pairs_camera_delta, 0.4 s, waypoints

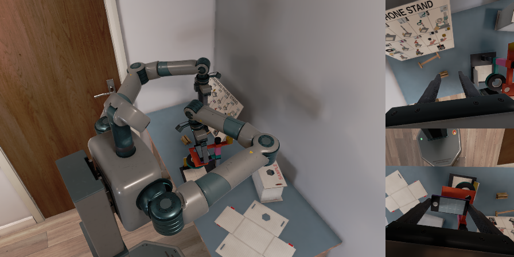R 44 108 1453, 15 72 67, -29 -62 73, 118. L 55 -119 1689, 2 75 66, 32 62 -71, 57. Base. Camera 1317, -2 -75 -66

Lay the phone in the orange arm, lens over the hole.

R: position x=-24 y=+5 z=+34 rotation rx=+0.7 ry=+0.2 rz=+0.3 grip=-8 | L: position x=+0 y=+0 z=+0 | base forward=+0 left=+0 turn_left=+0.0
